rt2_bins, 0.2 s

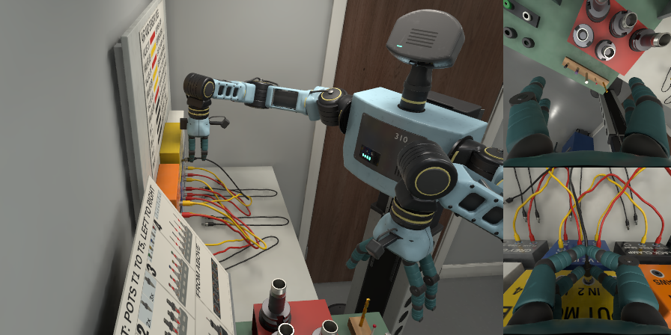R 452 -416 1096, 4 -2 -100, 47 88 0, 0, tips 19 -8 129, 19 5 128, -19 12 130, -19 -11 130. L 471 271 1175, 0 0 -100, 0 -100 0, 112, tips 19 66 131, 19 -66 131, -19 -66 131, -19 66 131. Base. Camera 952 484 1646, -54 -68 -49, -80 60 5

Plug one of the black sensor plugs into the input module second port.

0 129 127 127 128 128 128 255 127 131 127 128 123 125 128 124 125 128 133 125 128 128 128 128 128 128 0 128 128 128 128 128 128 128 128 128 128 128 128 128 128 128
